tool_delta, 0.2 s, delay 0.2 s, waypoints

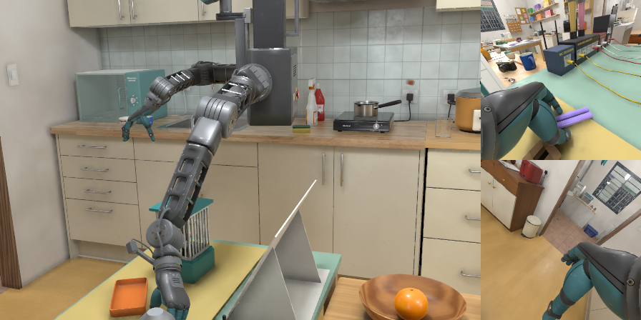R -415 370 1965, 0 100 0, -98 0 18, 96, tips 15 -12 123, 21 106 124, 4 106 125, -13 107 122. L -200 618 972, -32 91 -27, -63 1 78, 22, tips 15 -21 124, 15 -72 125, 6 -44 74, -10 -41 66. Base. Camera 644, -1 23 97, 100 3 0

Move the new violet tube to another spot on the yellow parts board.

R500500500 L500501501499501499499t500500500i500500500m501500500r500500500 B500500500
